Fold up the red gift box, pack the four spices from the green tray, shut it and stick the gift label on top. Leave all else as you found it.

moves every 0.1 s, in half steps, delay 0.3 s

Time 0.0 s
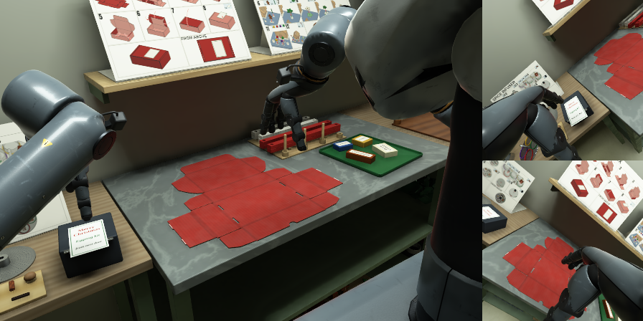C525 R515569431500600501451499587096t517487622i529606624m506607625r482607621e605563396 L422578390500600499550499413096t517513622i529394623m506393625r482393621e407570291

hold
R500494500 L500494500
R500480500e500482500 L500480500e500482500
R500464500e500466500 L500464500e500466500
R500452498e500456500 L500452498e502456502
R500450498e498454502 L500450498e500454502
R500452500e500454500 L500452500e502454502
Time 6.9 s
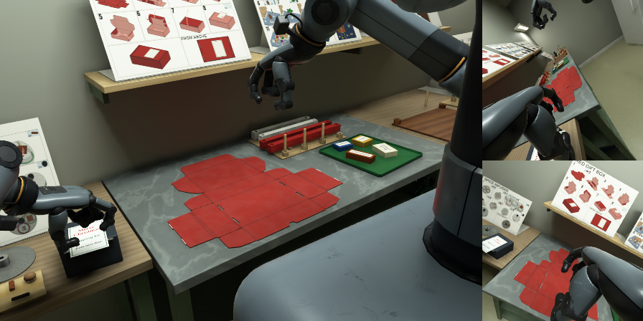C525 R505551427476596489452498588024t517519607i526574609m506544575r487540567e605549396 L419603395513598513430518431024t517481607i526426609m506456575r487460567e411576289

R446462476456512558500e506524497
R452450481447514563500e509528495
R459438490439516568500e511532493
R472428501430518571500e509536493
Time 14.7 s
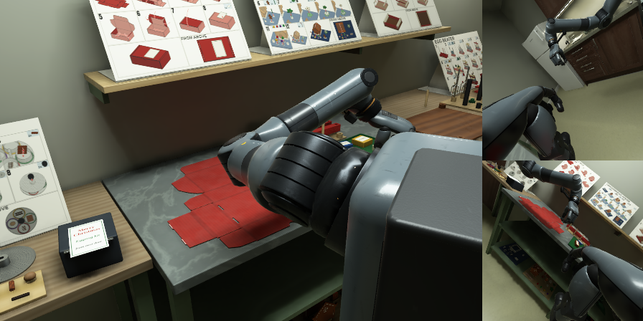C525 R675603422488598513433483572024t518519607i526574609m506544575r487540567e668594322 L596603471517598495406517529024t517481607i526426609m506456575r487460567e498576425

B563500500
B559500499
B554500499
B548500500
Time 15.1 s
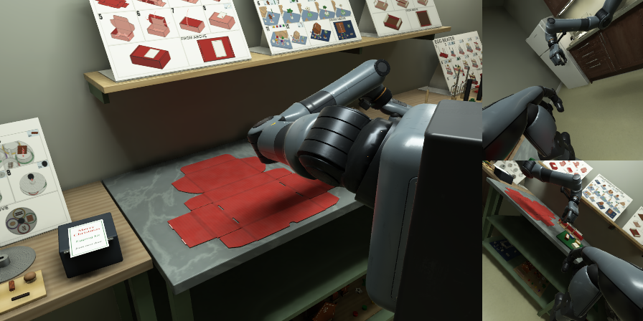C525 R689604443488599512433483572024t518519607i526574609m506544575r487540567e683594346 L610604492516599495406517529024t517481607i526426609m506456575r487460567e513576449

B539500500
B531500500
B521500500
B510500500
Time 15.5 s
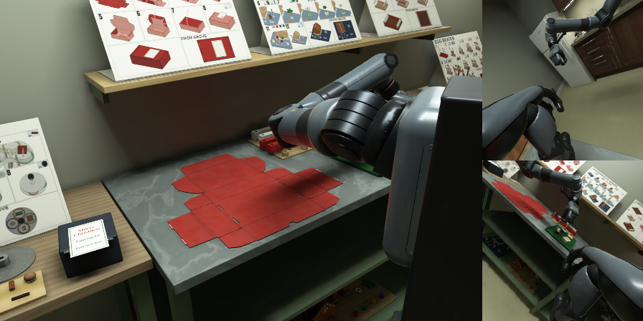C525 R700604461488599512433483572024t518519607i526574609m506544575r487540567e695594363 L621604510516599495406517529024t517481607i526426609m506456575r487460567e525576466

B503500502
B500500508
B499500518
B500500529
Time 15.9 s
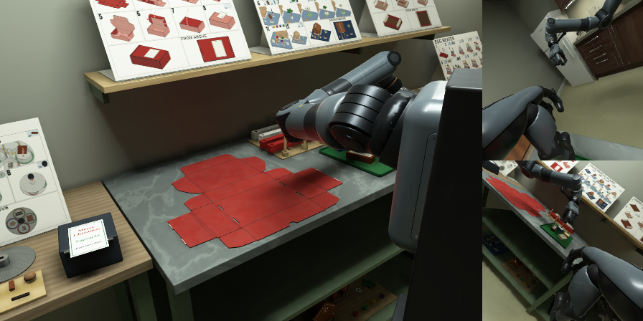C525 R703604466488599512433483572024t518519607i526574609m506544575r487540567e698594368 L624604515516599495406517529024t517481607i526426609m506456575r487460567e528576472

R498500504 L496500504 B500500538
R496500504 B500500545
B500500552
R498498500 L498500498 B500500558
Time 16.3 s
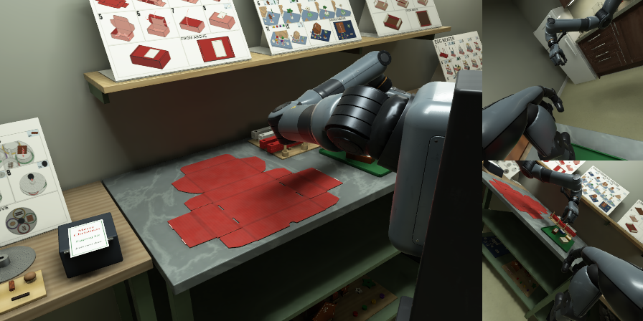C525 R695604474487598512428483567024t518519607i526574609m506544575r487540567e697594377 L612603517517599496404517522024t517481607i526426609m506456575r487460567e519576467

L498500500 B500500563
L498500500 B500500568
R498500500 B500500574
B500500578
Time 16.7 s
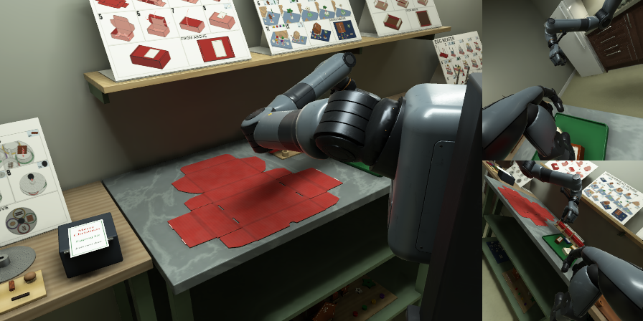C525 R669604494485598509416483551024t518519607i526574609m506544575r487540567e692594396 L580603520517599500402517503024t517481607i526426609m506456575r487460567e501576454

B500500581
R498498500 B500500583
B500500584
B500500582
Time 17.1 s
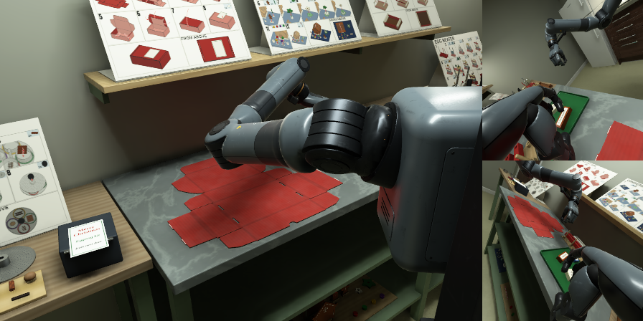C525 R640604509484598506407483533024t518519607i526574609m506544575r487540567e680594420 L547603516517599503403517482024t517481607i526426609m506456575r487460567e482576433

B500500580
B500500579
B500500577
B500500573
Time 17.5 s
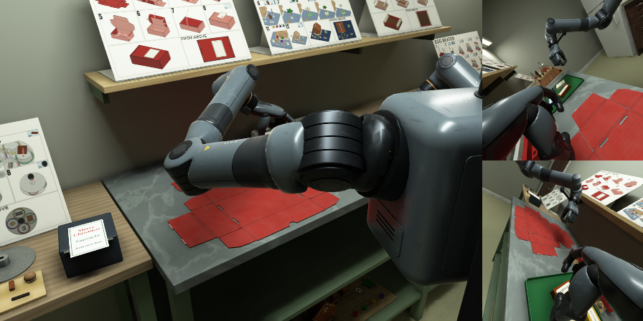C525 R596604518483599501402483506024t518519607i526574609m506544575r487540567e662594442 L505603500515598508412517457024t517481607i526426609m506456575r487460567e466576406

B500500567
R502500500 B500500560
B500500553
R504500500 B500500546
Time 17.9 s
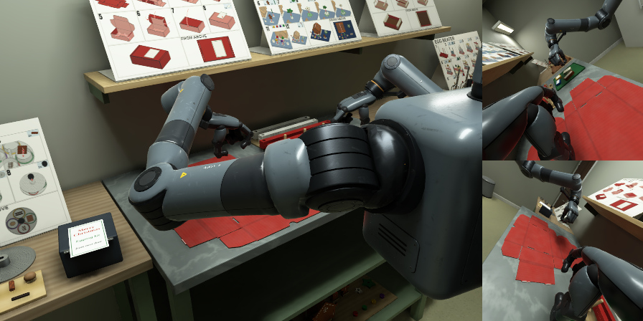C525 R562604517483599497403483485024t518519607i526574609m506544575r487540567e642594457 L477603480514598511423517439024t517481607i526426609m506456575r487460567e459576379

B500500538
L502500502 B500500530
R502500500 B500500522
R504500500 B500500513
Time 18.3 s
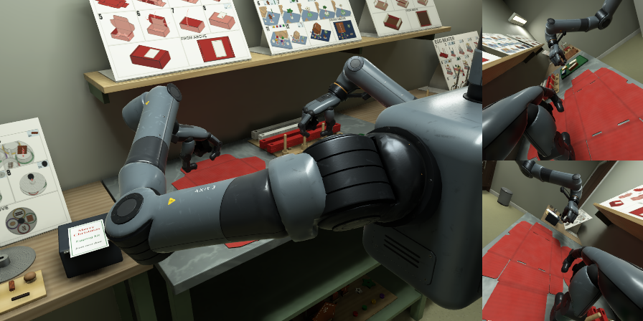C525 R543604514483599495405483474024t518519607i526574609m506544575r487540567e627594464 L463603467512598512431517430024t517481607i526426609m506456575r487460567e457576361

L504498502
hold
hold
hold
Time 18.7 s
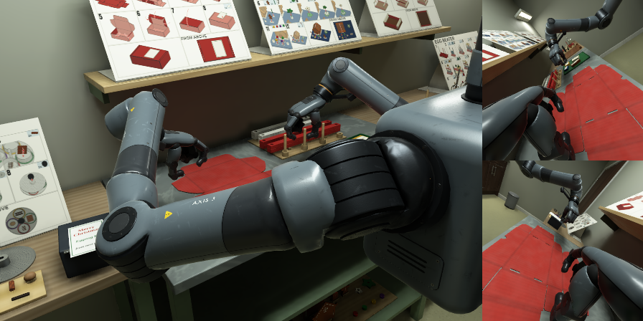C525 R536604512484599495406483469024t518519607i526574609m506544575r487540567e622594466 L459603461512598513434517427024t517481607i526426609m506456575r487460567e457576356

hold
R484522517 L488526521
R470546535 L478554542
R459562550 L472572557
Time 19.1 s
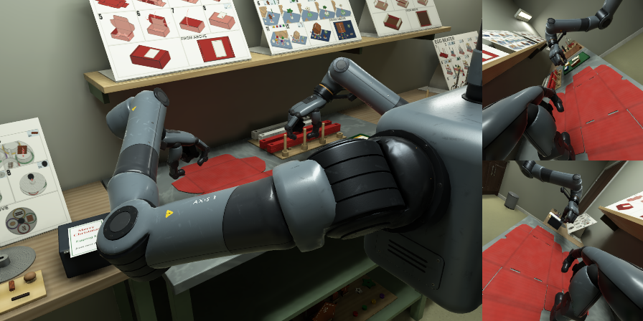C525 R536604512484598495406483470024t518519607i526574609m506544575r487540567e623594466 L459604462511598513434517427024t517481607i526426609m506456575r487460567e457576356

R457568552 L470578559
R471570533 L478578540
R489564513 L490572519
R498538502 L498544504
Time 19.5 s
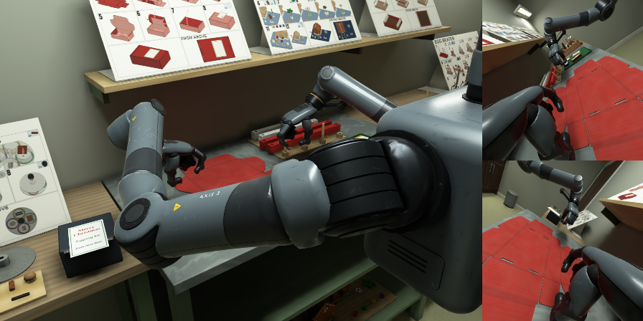C525 R529616522484598494406483470024t518519607i526574609m506544575r487540567e613591468 L453617473512599512434517427024t517481607i526426609m506456575r487460567e461579369

R500512500 L500514500
hold
hold
R496518498500500502500 L504518500502500496500
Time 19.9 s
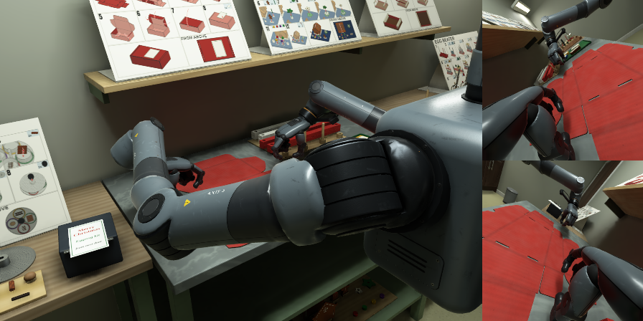C525 R527625523483598494406482470024t518519607i526574609m506544575r487540567e610592467 L452627475511599513434517427024t517481607i526426609m506456575r487460567e464582373

R492534495499500506500 L508534501505500494500
R492538495 L508538501
R494532495 L504530502502500498500
R496528496500500502500 L504526500
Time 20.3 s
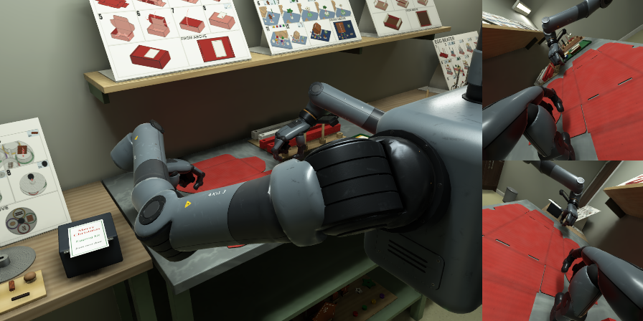C525 R526628523481598494407481470024t518519607i526574609m506544575r487540567e610593466 L453631475513598514434520427024t517481607i526426609m506456575r487460567e465584373

R498522498 L504522500
R500512500
L500504500
hold
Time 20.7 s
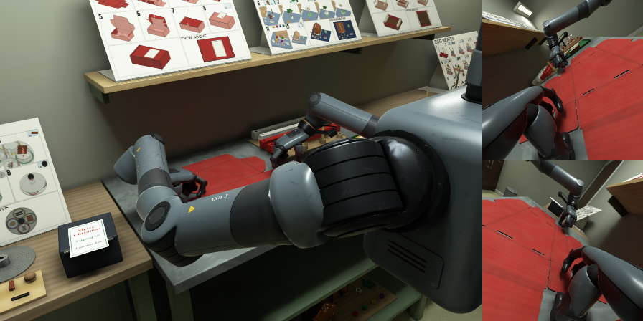C525 R525635522480598494407479470024t518519607i526574609m506544575r487540567e609595465 L454637475514598515434521428024t517481607i526426609m506456575r487460567e466586374

Rt499499500
Lt500501501
R494502495t499499501 L506502505
R489502493 L511502507
R485504490 L515502510
R487504493 L513502509
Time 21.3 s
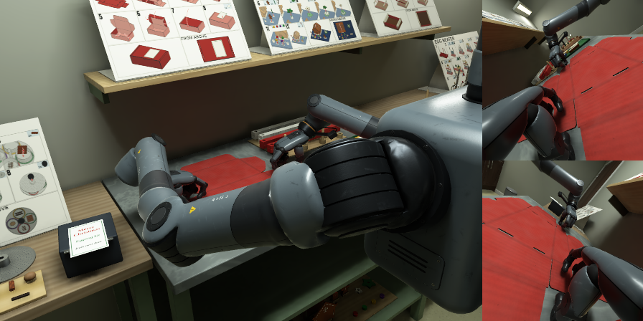C525 R525635522480598494407479470024t517518607i526574609m506544575r487540567e608595465 L454637476514598515434521428024t517482607i526426609m506456575r487460567e467586374

R490504495 L509504507
Rt501501500
Lt500498500
Lt501498500
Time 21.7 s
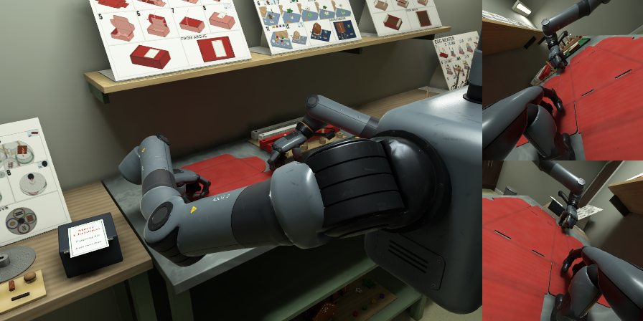C525 R523635521481598495407480470026t516517608i526574609m506544575r487540567e608595465 L456637477514598515434520428026t517483608i526426609m506456575r487460567e467586375

Rt502502499 L506504505
R494500497t502503499 L506498505t501497500
R494492497 L506492505
R492486495 L506486505t501496499
R492482495t502504499 L508482505e494490497
R493482493 L510482505t502495498
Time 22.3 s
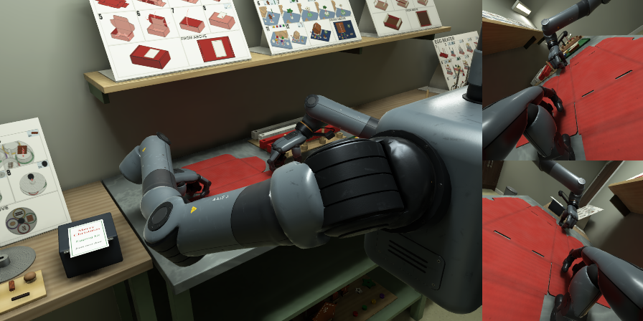C525 R523634521481598494407480470026t517517608i526574609m506544575r487540567e608595465 L456636477514598515434520428026t516484609i526426609m506456575r487460567e467586374

R492486495 L508486505t502494498
R500494500t502505498 L502494500
R506502503 L496502498
R510514505t501505498 L492514495t502494498
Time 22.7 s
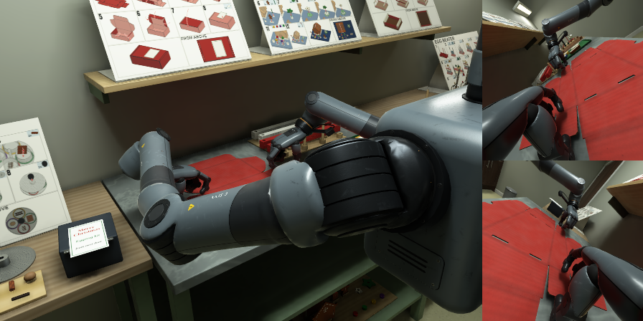C525 R523631521481598494407480470026t517516608i526574609m506544575r487540567e608594465 L456633477514598515434520428026t516484608i526426609m506456575r487460567e466584374

R508522505 L492522495
R504520502t500501500 L496520498t501499499
R498512498t499498501 L502512502t499503501
R492504495t499497502 L508504505
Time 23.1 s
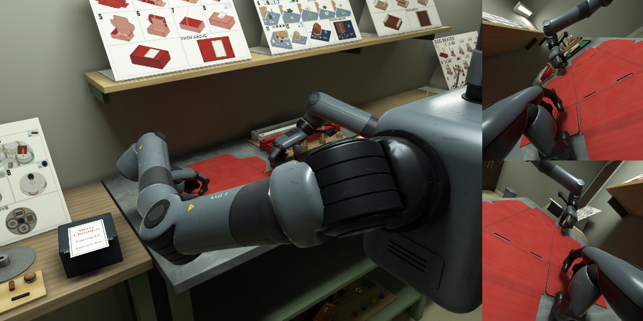C525 R524634522480598494407479470021t519521606i526574609m506544575r487540567e608595465 L455636476514598515434521428020t518478606i526426609m506456575r487460567e466585374

R489502491t499497502 L513502507t499504502
R489504493t499498502
Rt499498501 Lt500502501
L502506502
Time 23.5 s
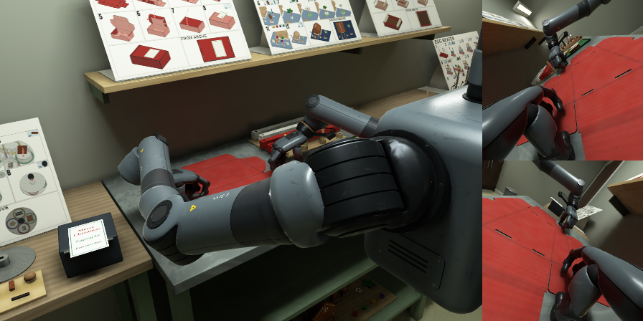C525 R523635521480598494407479470023t517519607i526574609m506544575r487540567e608595464 L456637477514598515434521428023t517481607i526426609m506456575r487460567e467586375

Lt500501501
R498506500t500499501 L502506502
R496502500 L504502502
R494498497 L506496505
R494492497t500500501 L506490505t500500501
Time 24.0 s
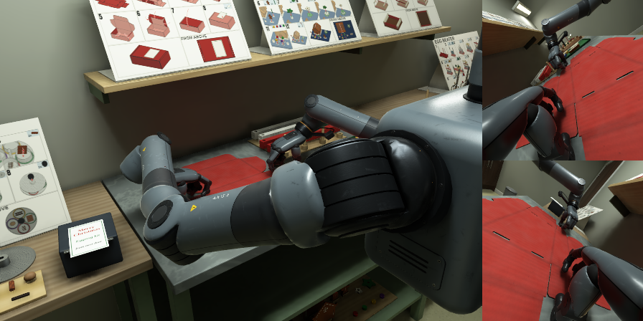C525 R523634520480598494407480470025t517518607i526574609m506544575r487540567e607595464 L456636477514598515434521428025t517482607i526426609m506456575r487460567e467586375

R496484498 L504484502
R498478498t500501500 L502478500t500499500
R498476498 L504476500
R494474497 L506474505
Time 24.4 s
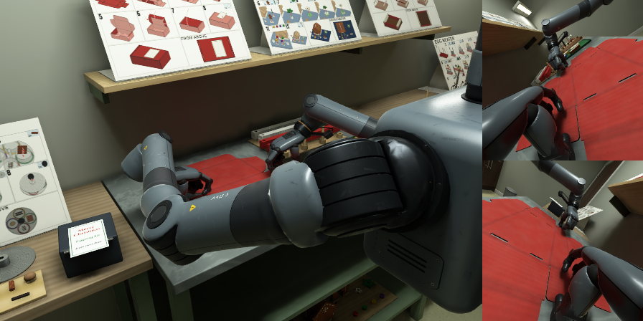C525 R522633520480598494407479470025t517517608i526574609m506544575r487540567e607595464 L457635478514598515434521428025t517482608i526426609m506456575r487460567e466585374

R490472495 L508474505
R489474493 L511474507
R487476491498502500500 L513476509500498500500
R483482492500514498500 L513482511498486502500
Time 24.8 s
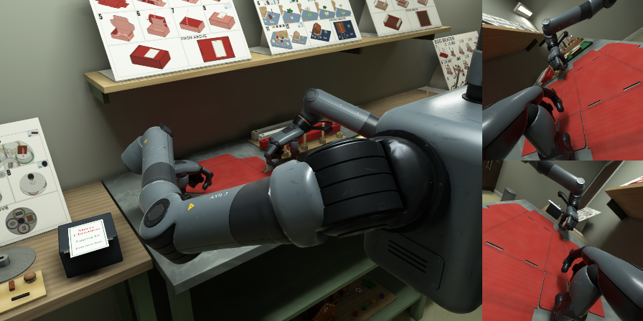C525 R520627519480598494407479470025t517518608i526574609m506544575r487540567e607594465 L458629479514598515434521428024t517482608i526426609m506456575r487460567e465584374

R481488494500526496500 L515488516498474504500
R477492490500530496500 L518492518496470502500
R471492487502530496500 L522492522496470502500
R467498487502530498500 L524496524498470502500
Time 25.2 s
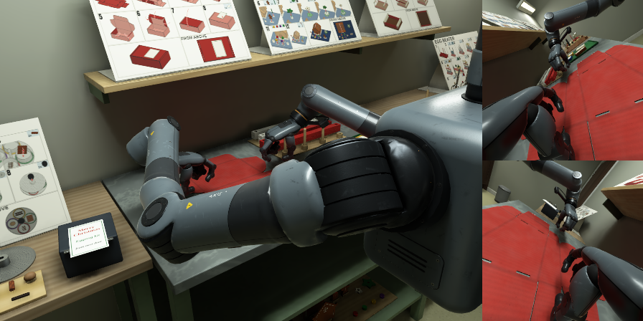C525 R517623518481598496404481479025t517518608i526574609m506544575r487540567e608595464 L461625481511598515442519421024t517482608i526426609m506456575r487460567e465584372

R465500486500532500500 L528500525500468500500e499504492
R464504482500532500500 L530504525500468500500
R464506482500530500500 L530506525500470500500
R466514482500530498500 L530514525500470500500
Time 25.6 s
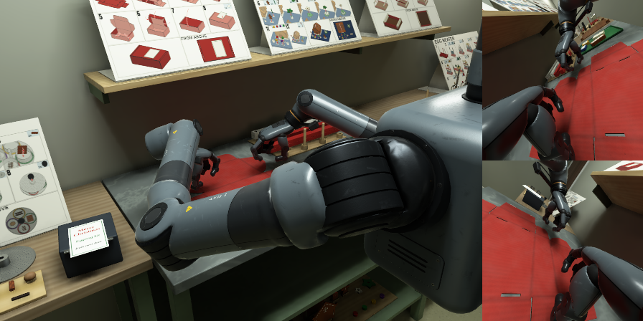C525 R510623515483598500402483502025t517518608i526574609m506544575r487540567e608599461 L466624487507599515461517409024t517482608i526426609m506456575r487460567e465585371

R466520482500530496500 L530522525498468502500
R467526485501530494500 L526528523494468501500
R475530489499530492500 L520532520492470501500
R481534492499530492500 L515534516492470499500
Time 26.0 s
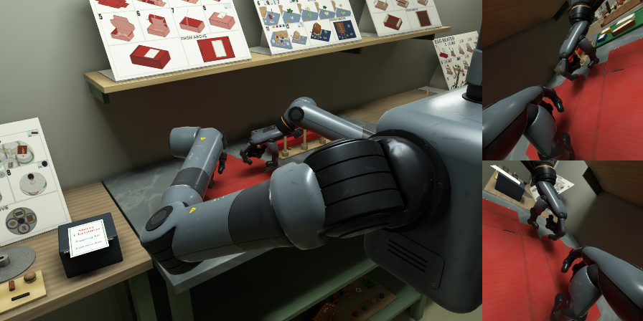C525 R502625512485599503404484525025t517518608i526574609m506544575r487540567e604603457 L473627492503599515483516403024t517482608i526426609m506456575r487460567e467588372

R484532494499528492500 L511532511492470499500
R490528495497518494500 L507528507492482501500
L504514502496494502500
R500476500504498504500 L500476500506502501500
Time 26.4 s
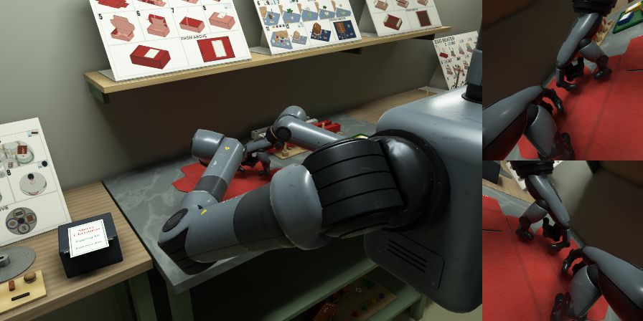C525 R498632510492600504412491546025t517518608i526574609m506544575r487540567e598605453 L476634495500600510506510401024t517482608i526426609m506456575r487460567e473593377

R506442499507494511500 L499440494514506501500
R527426489507482513500 L499424470514518501500
R551430477503468510500 L502430442510532501500
R570446465502456504500 L506446422506544501500
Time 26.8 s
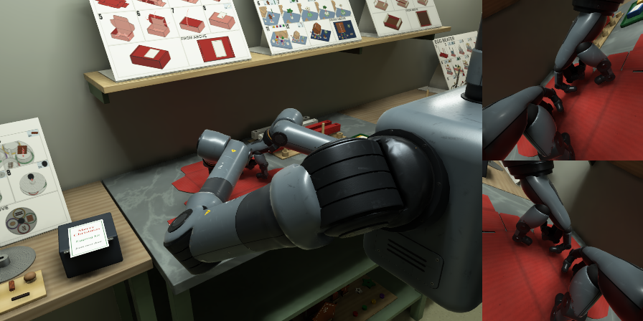C525 R498628510489599506412488547025t517518608i526574609m506544575r487540567e599606453 L476630496499599513506513401024t517482608i526426609m506456575r487460567e472593376

R585464456500450502500 L507462406502550500500
R597488452498452500500 L507486392500548500500
R604506450498458500500 L506508384498544498500
R608516449498460500500 L504518380498542498500
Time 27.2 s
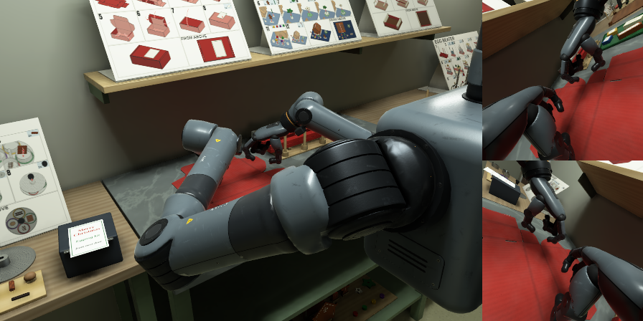C525 R512616503483598504403482519025t517518608i526574609m506544575r487540567e613607455 L477618480503598518477518404024t517482608i526426609m506456575r487460567e463587361

R608520449496460500500 L504520382498540500500
R605522452496462498500 L505522386498538500500
R595522455498464500500 L504524396498536498500e499470426
R574534463498474502500 L504534418498526498500e504480442
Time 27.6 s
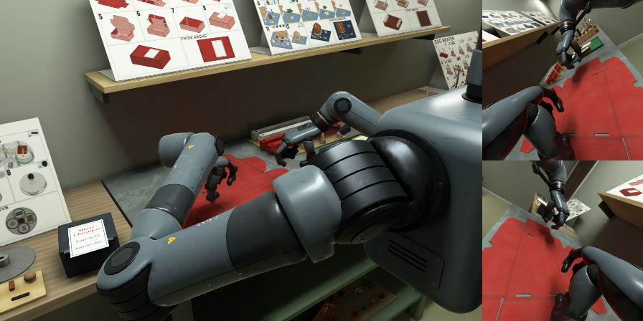C525 R537619490482598498403482486025t517518608i526574609m506544575r487540567e633610450 L478621452508598516447518417024t517482608i526426609m506456575r487460567e459583339

R549546473496486502500 L504544444500514496500
R528550485496492502500 L503550468503508494500
R513548491498496504500 L502548484
R507542495 L503542494
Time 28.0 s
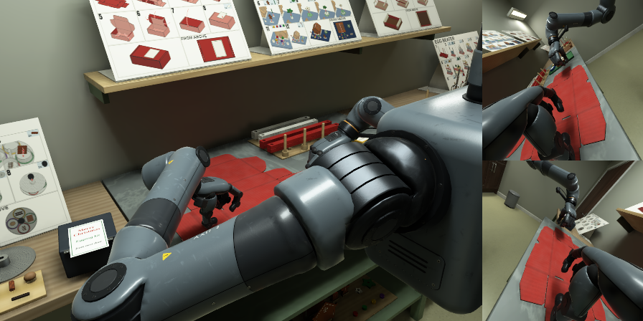C525 R550626483481598495406481471025t517518608i526574609m506544575r487540567e645611442 L479627437512598515435519427024t517482608i526426609m506456575r487460567e460579326

R502532496 L502532498
R500516498 L500518498
R500506500
hold
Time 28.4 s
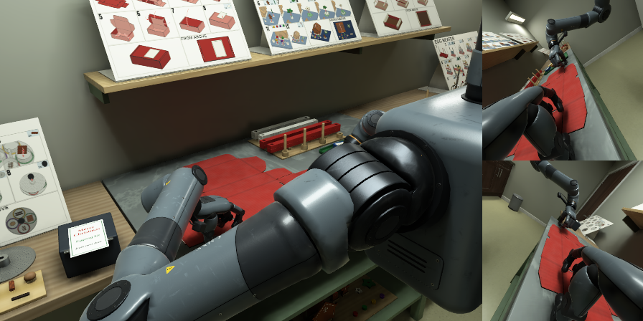C525 R552635482480598494407479470025t517518608i526574609m506544575r487540567e647613438 L480637435514598515434521428024t517482608i526426609m506456575r487460567e462583324

hold
R494502495t501500499 L508502505t501501500
R487502491500502500500 L513502509
R485502490 L515502510
R487500493 L513502507
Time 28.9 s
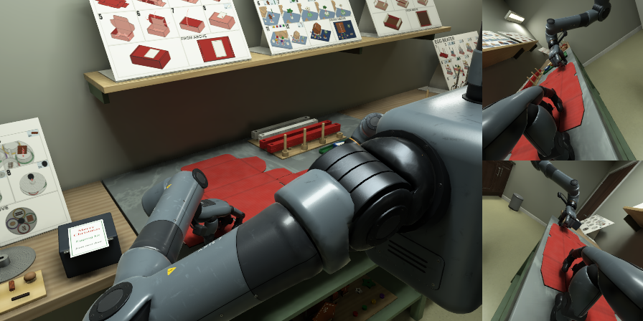C525 R551635481480598494407479470024t517518608i526574609m506544575r487540567e647613438 L480637435514598515434520428024t517481608i526426609m506456575r487460567e462583325

R492500495t500501500 L510502505
Rt500502500
R494502495 Lt501498499
hold
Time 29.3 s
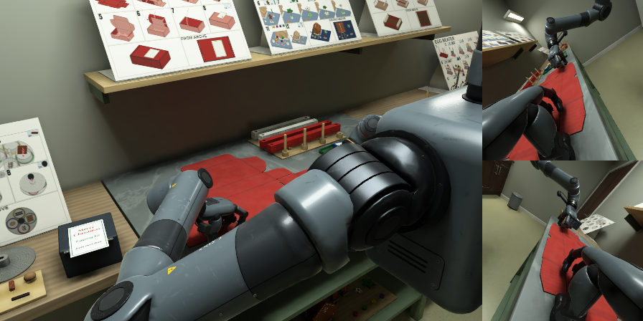C525 R550635480480598494407480471026t517517607i526574609m506544575r487540567e646613438 L482637436513598515434520428026t517483608i526426609m506456575r487460567e462584326

R494502497t501503500 L506502505t501497499
R494498497t501504500 L506498505
R494492497 L506492503t502496499
R494486497t501505499 L506486503
R494482495 L506482503
R495478493t502506498 L508478505t502495498
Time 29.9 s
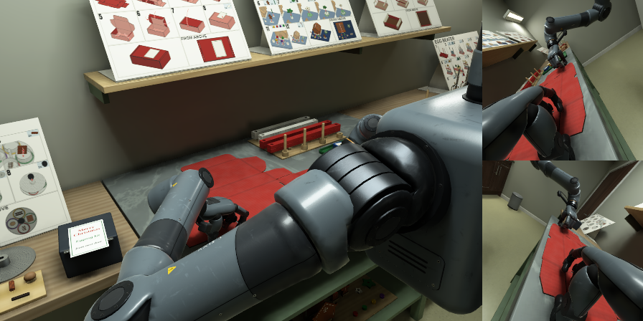C525 R549634480481598494407480471027t517516609i526574609m506544575r487540567e646613438 L482636436513598515434520428026t517484608i526426609m506456575r487460567e462584326

R493478493 L510478505
R492486495t502507498 L510484505t502494498
Rt502507498
Rt502507498
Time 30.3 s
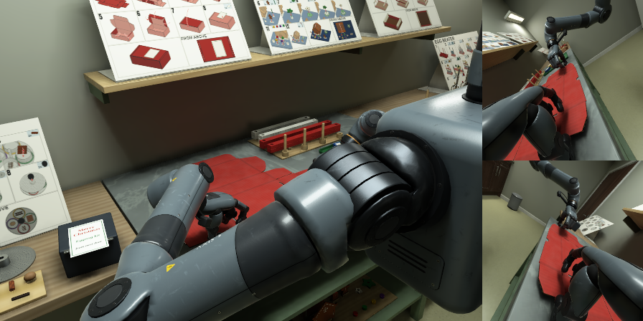C525 R549630480480598494407480471026t517516608i526574609m506544575r487540567e646613439 L483632436513598515434520428026t517483608i526426609m506456575r487460567e461582326

Rt502507498 Lt502494499
Rt502507498
Rt502507498
Rt502507499
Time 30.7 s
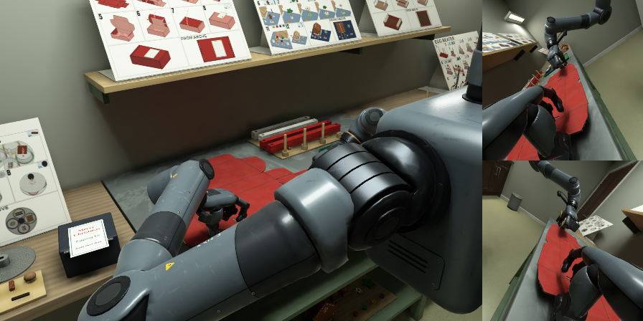C525 R549629480480598494407480471025t517517607i526574609m506544575r487540567e646613440 L483631437513598515434520428025t517483607i526426609m506456575r487460567e461582326

Lt502493498
hold
R491494493 L510494505t502493499
R487482491 L513482507
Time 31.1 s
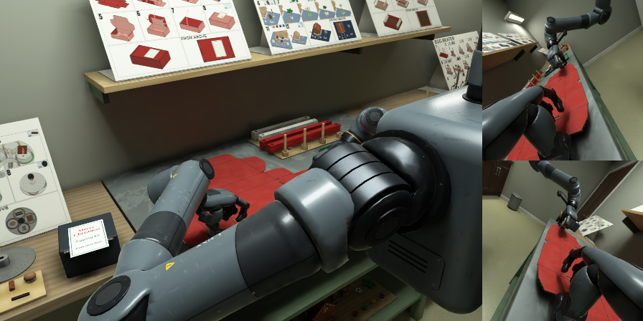C525 R549629480480598494407480471024t517518607i526574609m506544575r487540567e646612440 L483631437513598515434520428025t517482607i526426609m506456575r487460567e461582326

R483476488 L517476510
R481476488 L519476512t502493499
R477482488498510498500t502506500 L521482514500490500500
R475490489500524496500t502505501e489512489 L520492518498476500500t502494500
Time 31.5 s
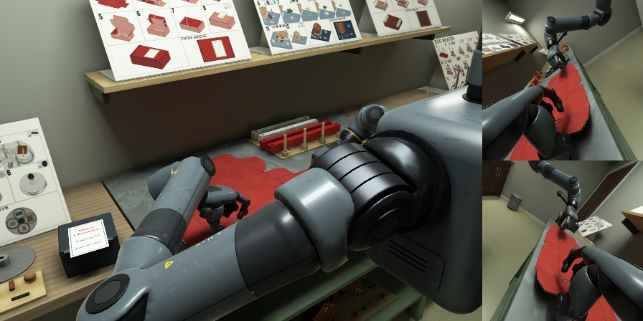C525 R548626479480598494407480471024t517519607i526574609m506544575r487540567e645612441 L484628437513598515434520428024t517482607i526426609m506456575r487460567e460581326

R469496489500530496500 L524496523496470500500
R463500486498530498500t502504502 L527502527496468500500
R459510486498530498500 L529510531498468500500t502497502
R457518486498532500500t501501504 L531518533500468498500t501499503
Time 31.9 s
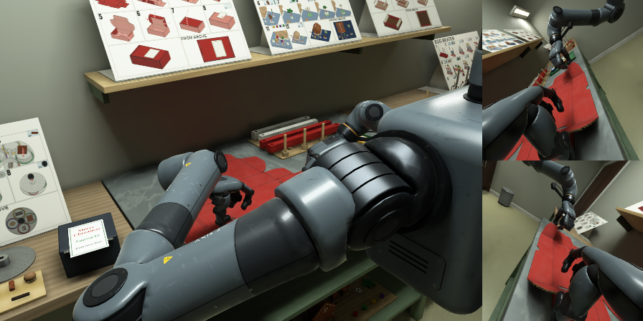C525 R543621477482598498403482484022t518521606i526574609m506544575r487540567e643613441 L487623440510598515444518419022t517479605i526426609m506456575r487460567e460579327

R455526485500532500500t500498504 L531526533500468498500t500502504
R455528487500532500500t498493505 L527530533500466498500t498506505
R457518486500532500500t498494503 L529518533502468500500t498505503
R466516480500532498500t498495501 L532516525498468502500t499504502
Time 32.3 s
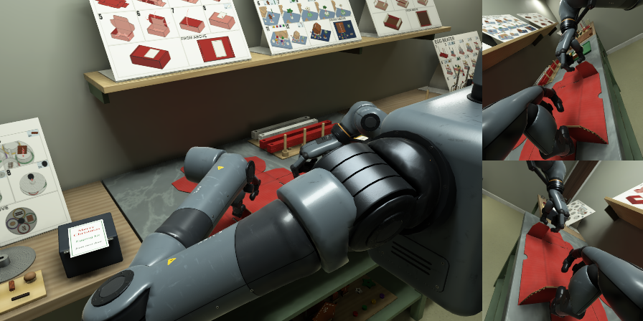C525 R536622473484599501402484506018t520525607i526574609m506544575r487540567e638616438 L494624446506599515464516408018t519475607i526426609m506456575r487460567e462586330

R472522481500532496500t498496501 L528522521496468502500t499504501
R473530487499532494500 L522530520494468501500
R477534492499530492500t500499499 L514536518492468501500t500502500
R482536494497530492500 L511536515492468499500t500501499
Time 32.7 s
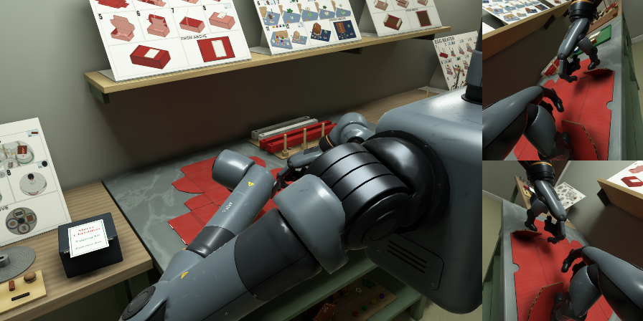C525 R528626470486599504406485530025t517518610i526574609m506544575r487540567e632621433 L500628452502599514487514402024t517481610i526426609m506456575r487460567e468598337

R488528495497520494500t501501498 L509528509494478499500
R494522495499508494500 L508522505494492501500
R498512500 L504516502t501499499
R498508502t501501500
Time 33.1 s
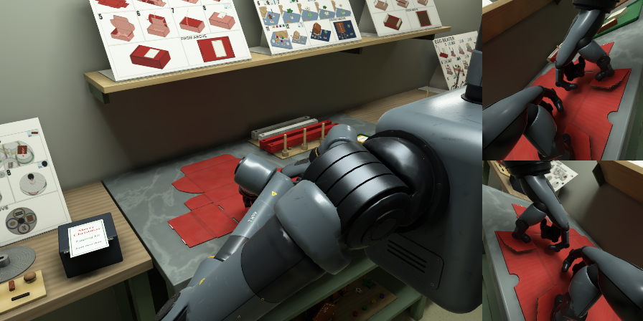C525 R524633469492600503413492549026t517517609i526574609m506544575r487540567e626623429 L503635455500600509508509401025t517483608i526426609m506456575r487460567e474606343

R498482502
R498450504 Lt503500501
R498432520500488504500 Lt503500502
R502432540501474508500 L500508502
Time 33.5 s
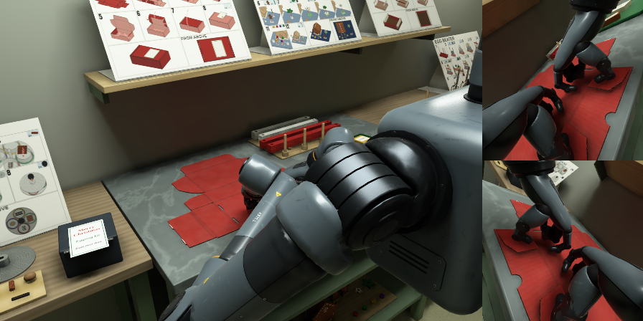C525 R524632469494600504413493549024t517518607i526574609m506544575r487540567e625623429 L503635455499600507508507401024t516482606i526426609m506456575r487460567e474606344

R504442559503462510500 L502484502
R505456571505456513500 L502454502
R505476589503452510500e500466556 L483432506504512498500
R508498603501452506500 L465428513508526499500t499500500
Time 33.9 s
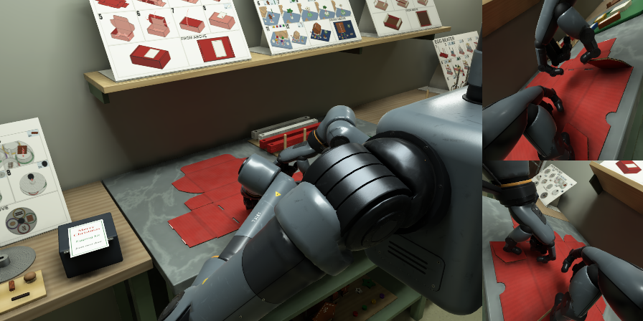C525 R524619476489599503407488534024t518518608i526574609m506544575r487540567e623619438 L503634455499600507508507401024t518481608i526426609m506456575r487460567e474606344

R507514609500456504500 L448440519512538499500
R506522615500458502500 L435452524514546499500t499500499
R505526611500460500500 L419474530510548499500
R506526601500462500500 L404496537506546499500
